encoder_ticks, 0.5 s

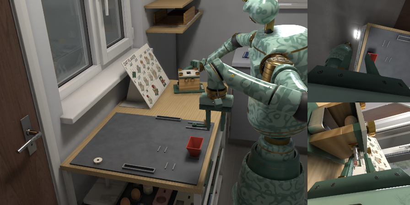R joints 67 74 -99 65 1 86 -69, 510 -434 86, 57 82 -1, 0 1 100, 31. L joints 106 100 -79 125 147 -132 -26, 322 459 208, -1 0 -100, 99 -17 -1, 38. Torso joints 263. Base. Camera 340 1448 772, 18 -89 -43, -98 -18 -5
2811,2886,924,2790,2058,3025,1264,31,3257,3188,1148,3471,3719,551,1756,38,263,0,0,2048

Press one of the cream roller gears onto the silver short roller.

2811,2898,929,2836,2074,2986,1265,0,3258,3190,1145,3469,3716,554,1748,38,263,0,0,2047
